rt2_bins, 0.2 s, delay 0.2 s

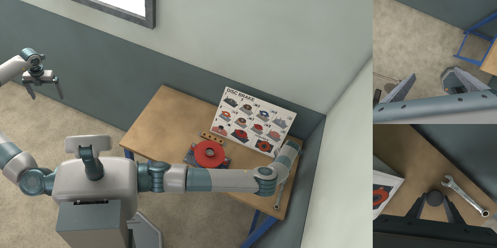R 225 -893 27, -1 0 -100, -100 -3 1, 55. L 595 323 269, 0 0 -100, 0 -100 0, 128. Base. Camera -464 -218 1442, 59 -12 -80, -8 -99 8

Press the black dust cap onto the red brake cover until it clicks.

0 133 144 159 128 128 128 176 128 128 128 128 128 128 0 128 128 128
